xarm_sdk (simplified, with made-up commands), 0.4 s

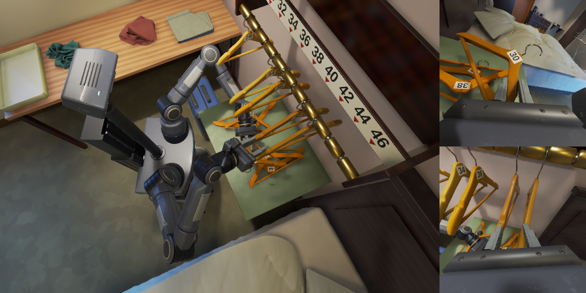R 489 -86 1261, 74 52 -42, 64 -74 20, 44. L 488 25 876, 15 -91 -40, -91 -28 30, 22. Base. Camera 391 -332 1966, -5 32 -95, 100 3 -4
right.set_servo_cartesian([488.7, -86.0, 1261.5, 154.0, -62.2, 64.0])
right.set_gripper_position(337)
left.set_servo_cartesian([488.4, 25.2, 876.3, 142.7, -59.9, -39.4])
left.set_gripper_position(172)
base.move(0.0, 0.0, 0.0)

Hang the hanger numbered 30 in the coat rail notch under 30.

right.set_servo_cartesian([432.5, -77.3, 1190.7, 136.8, -55.8, 93.6])
right.set_gripper_position(291)
left.set_servo_cartesian([454.3, 38.5, 890.9, 129.8, -63.0, -44.8])
left.set_gripper_position(6)
base.move(0.0, -0.1, 0.0)
